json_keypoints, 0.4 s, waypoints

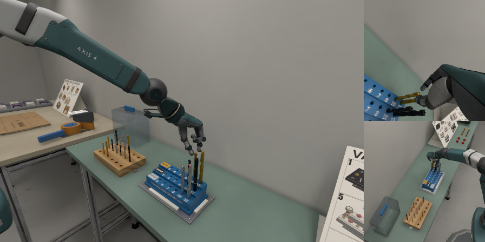R 502 -434 182, -6 -26 -96, 89 -45 7, 7, tips 15 31 124, 16 63 126, 7 44 71. Base. Camera 15 -613 460, 85 40 -33, 44 -90 2
{"arm": {"points": [508.7, -401.9, 297.4, 489.9, -427.6, 180.9, 513.8, -439.7, 182.8], "thumb": [15.0, 31.2, 124.5], "index": [15.6, 62.5, 125.8], "middle": [6.5, 43.5, 71.0]}, "base": [0.0, 0.0, 0.000]}

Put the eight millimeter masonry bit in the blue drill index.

{"arm": {"points": [513.7, -334.9, 320.2, 497.6, -362.3, 203.7, 522.5, -372.2, 205.7], "thumb": [15.1, 31.4, 124.5], "index": [15.6, 62.4, 125.8], "middle": [6.6, 43.5, 73.6]}, "base": [0.2, 0.0, 0.000]}
